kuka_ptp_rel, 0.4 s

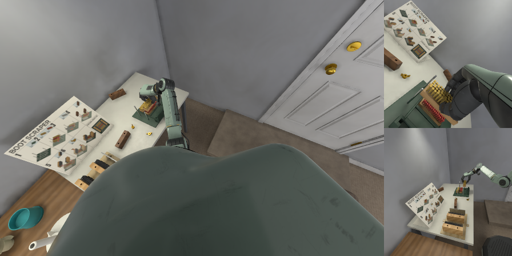R joints 22 28 83 40 -78 -60, 734 -106 189, 25 6 -97, 76 61 23, 29, tips 21 32 148, 27 81 149, 5 79 150, -16 77 145. Torso joints 724. Base. Camera 84 -35 890, 39 -25 -89, -55 -83 0

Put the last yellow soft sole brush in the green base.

PTP_REL {A1 1.19, A2 1.82, A3 -14.85, A4 2.50, A5 10.74, A6 -8.69}
GRIP(14.0)
